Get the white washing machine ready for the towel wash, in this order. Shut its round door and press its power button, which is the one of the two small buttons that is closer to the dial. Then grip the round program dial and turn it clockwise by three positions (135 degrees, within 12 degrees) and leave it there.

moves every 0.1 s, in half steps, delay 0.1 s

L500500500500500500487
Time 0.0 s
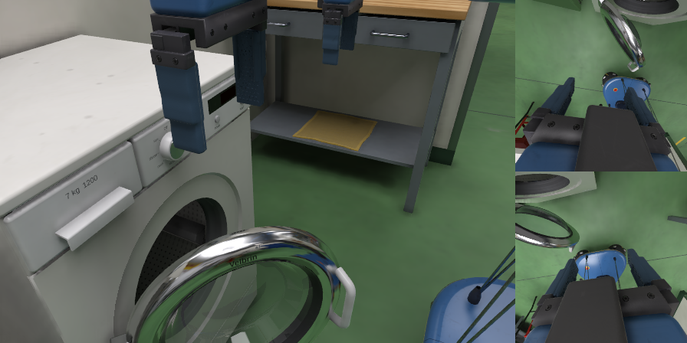C534 R537561440500600500548500588094e615506421 L488542331500600500548500588094e563507322

L511498509504500505500
L526494521512502511470
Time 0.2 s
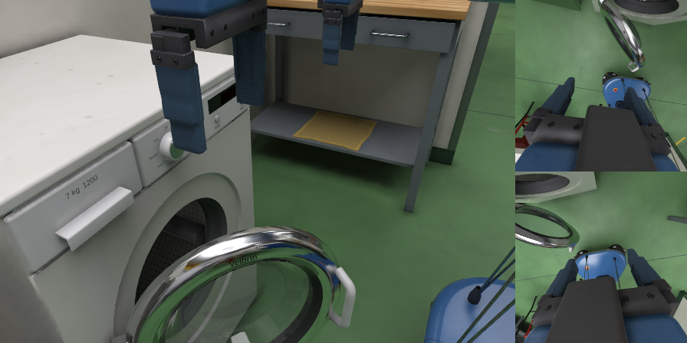C534 R537561440500600500548500588094e615506421 L488542331500600500548500588094e563507322

L541490533518504517500
L549488538522504520460
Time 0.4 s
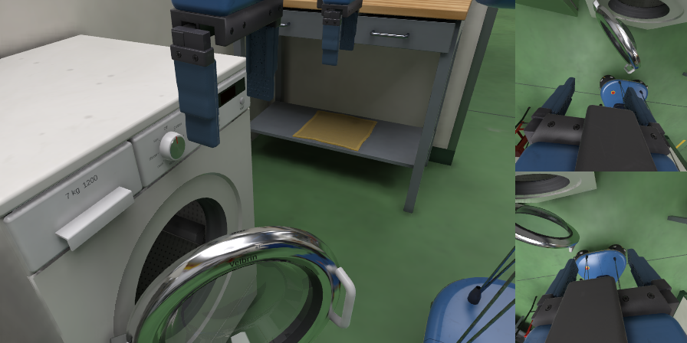C534 R537561440500600500548500588094e614506421 L491541334494600506549497587086e568509321

L553488543522504522468
L553488543522504522464
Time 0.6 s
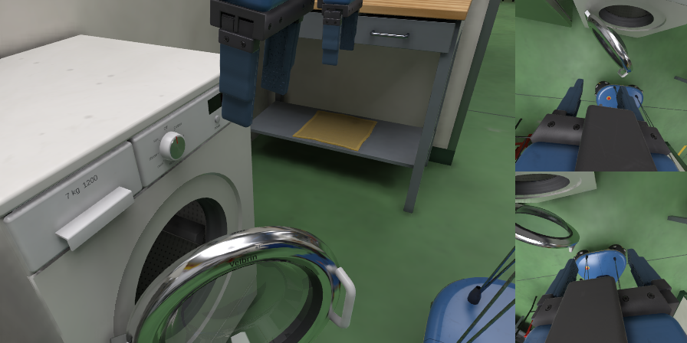C534 R537561440500600500548500588094e614506421 L497540339486598514551494586057e576512320

L553490543524504521500
L551488544525504523475
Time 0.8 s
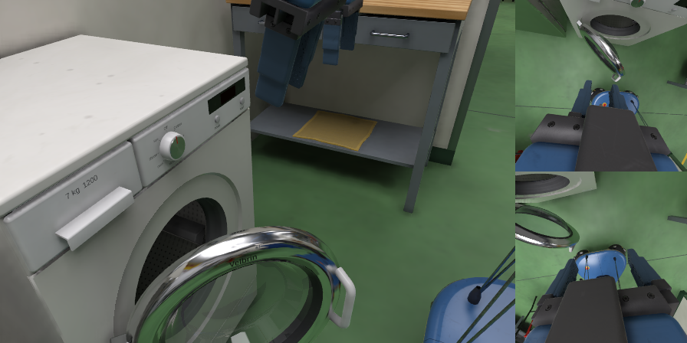C534 R537561440500600500548500588094e614506421 L503539344478595523553492585029e586514319

L551486544525504523500
L553486543524504521486
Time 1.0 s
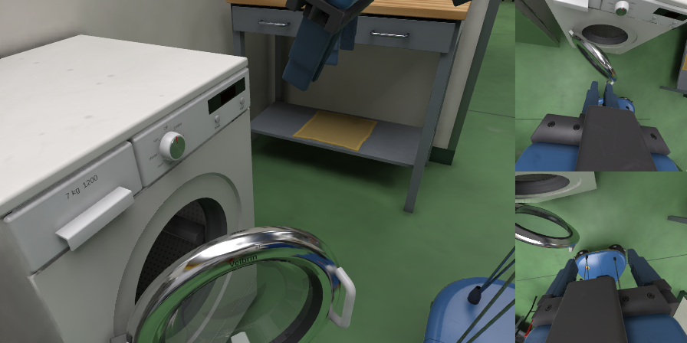C534 R537561440500600500548500588094e614506421 L509537349470590532555489583010e596515318

L548488536521502518500
L538490529516502516500
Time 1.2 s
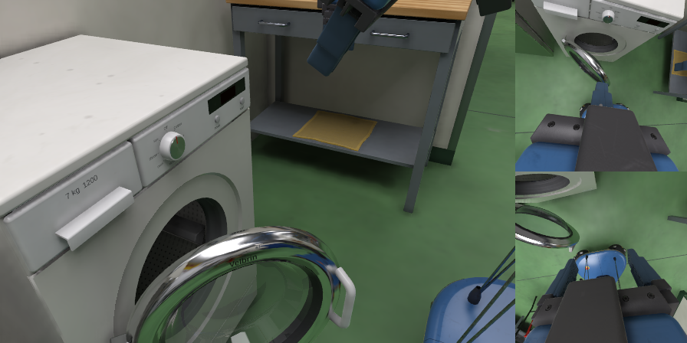C534 R537561440500600500548500588094e614506421 L515536353464584540557486581000e606516316

L524492519510502511500
L509496508506502504500
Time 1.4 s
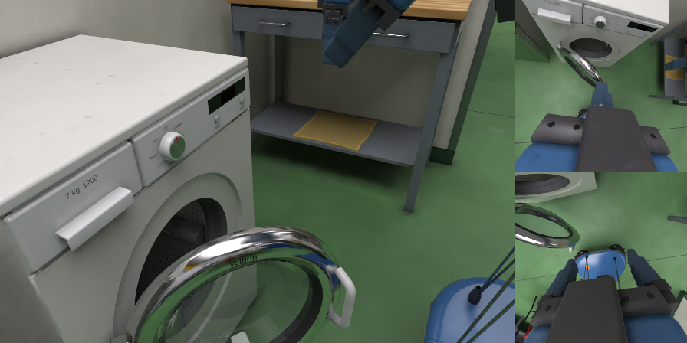C534 R537561440500600500548500588094e614506421 L518535356460580545558485580000e614515314

hold
hold
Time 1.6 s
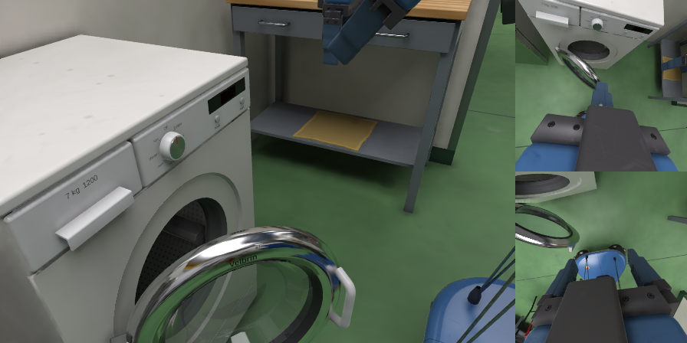C534 R537561440500600500548500588094e614506421 L519534356459579546559484579000e617514314

hold
R502500499 L500502500
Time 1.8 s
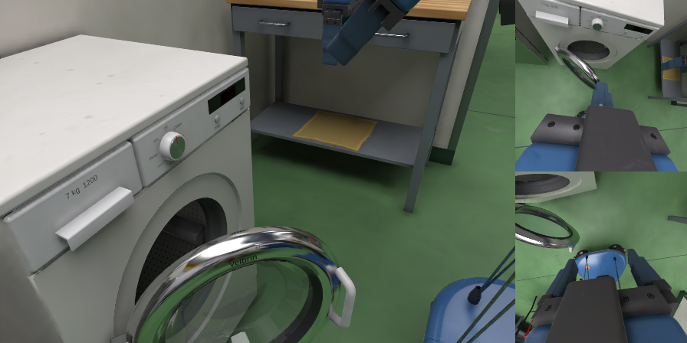C534 R537561440500600500548500588094e614506421 L519534356459579546559484579000e617514314

R502506499e500508500 L502506499e500506500
R500512500e500514500 L502514499e500514500
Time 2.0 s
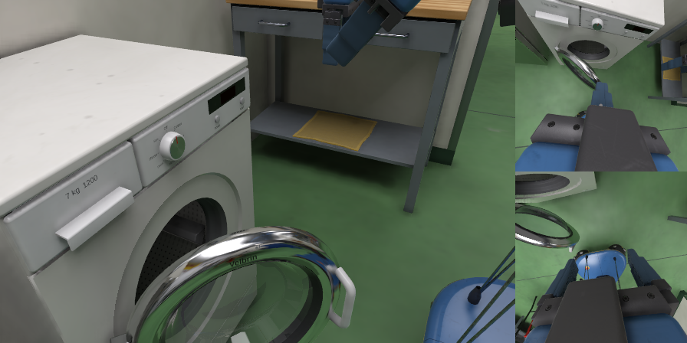C534 R537561440500600500548500588094e615506421 L519535356459579546559484579000e617514314

R500520500e500522500 L500520500e500522500
R498526501e500528500 L498526501e500528500
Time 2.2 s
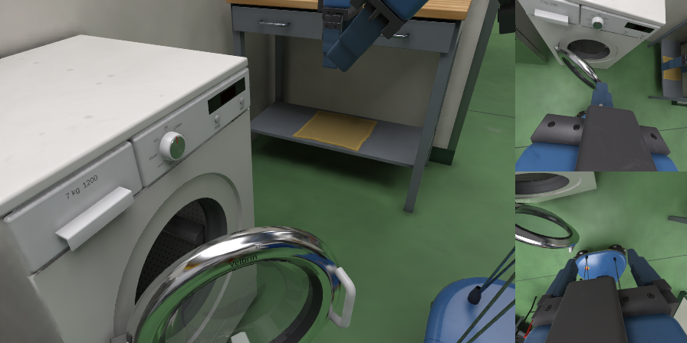C534 R537563440500600500548500588094e615508421 L519537356459579546559484579000e617516314

R500532500e500534500 L500532500e500534500
R500536500e500538500 L500538500e500538500
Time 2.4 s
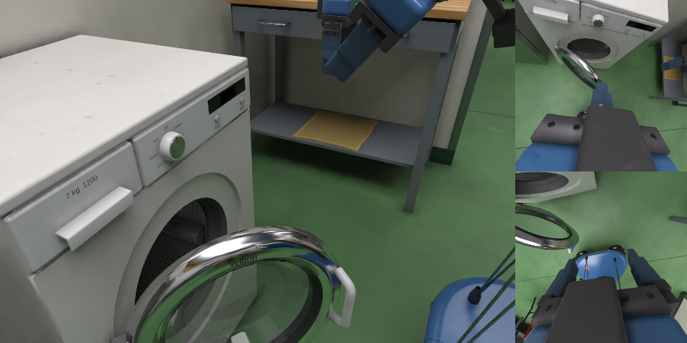C534 R537567440500600500548500588094e615511421 L519540356459579546559484579000e617519314

R500544500e500540500 L500544500e502540499
R500550500e500540500 L500548500e504540499
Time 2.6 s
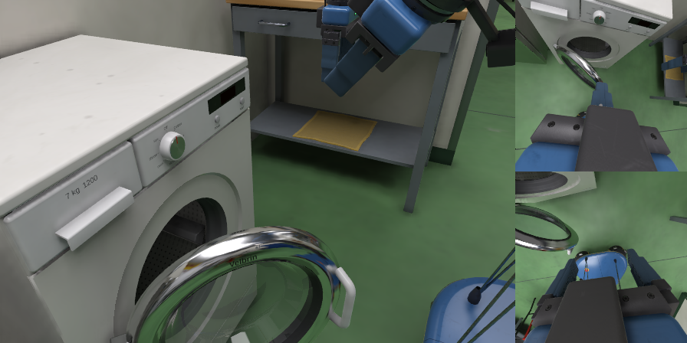C534 R537571440500600500548500588094e615515421 L519545356459579546559484579000e617523314

R500546500e500540500 L502546499e504540499
R500540500e500540500 L500542500e502540499
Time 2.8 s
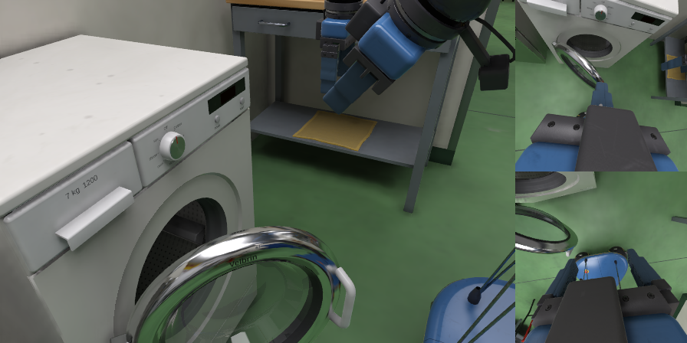C534 R537577440500600500548500588094e615519421 L519550356459579546559484579000e617528314

R500538500e500540500 L500538500e500540500
R500538500e500540500 L500536500e500540500
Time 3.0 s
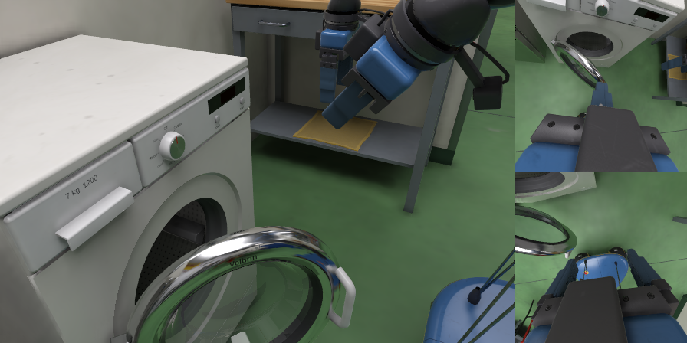C534 R537581440500600500548500588094e615524421 L519555356459579546559484579000e617532314

R502538499e500540500 L500538500e500540500
R502540499e502540499 L500540500e500540500
